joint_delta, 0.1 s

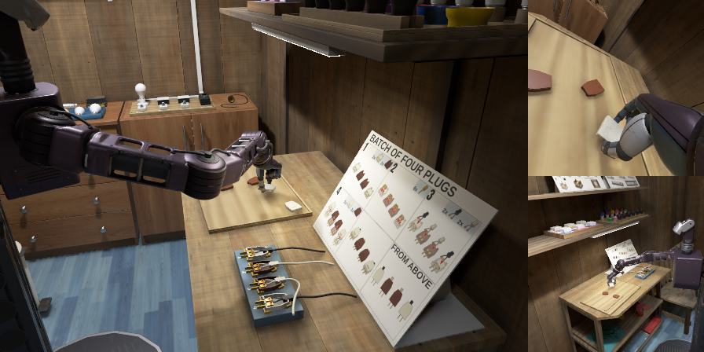R joints 69 34 -76 75 66 -51 10, 623 -110 44, 0 0 -100, 86 52 0, 20, tips 13 18 104, 13 62 105, 6 37 56, -8 35 50, -18 34 45. Torso joints 621. Base. Camera 19 -1019 587, 50 76 -42, 83 -56 -2

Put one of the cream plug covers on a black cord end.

R500500500500500500500485t500507499i501493499m500500500r499501499l500500500 B500500500
